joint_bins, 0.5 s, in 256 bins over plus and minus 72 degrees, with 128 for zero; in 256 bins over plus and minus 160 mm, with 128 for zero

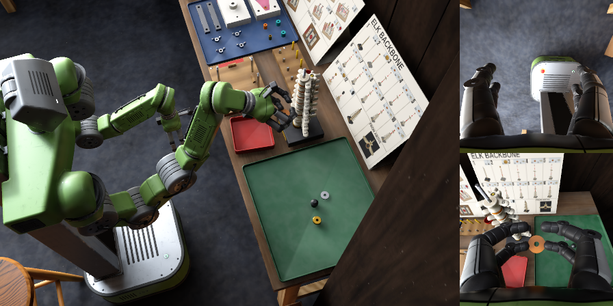R joints -14 38 70 46 35 -128 142, 688 -100 1127, 79 0 -61, 0 -100 0, 16, tips 18 -18 129, 18 14 128, -18 20 131, -18 -20 130. L joints -3 -62 94 84 112 157 -154, 342 184 715, 0 0 -100, 0 -100 0, 126, tips 18 74 147, 18 -74 147, -18 -74 147, -18 74 147. Torso joints 481. Base. Camera 401 -746 2196, 7 47 -88, 96 -28 -7

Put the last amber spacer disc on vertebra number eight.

120 181 92 97 111 146 124 31 128 128 128 128 128 128 128 128 128 128 128 128 128 128 128 128 128 128 128 255 128 128 128 128 128 128 128 128 128 128 128 128 128 128 128 128
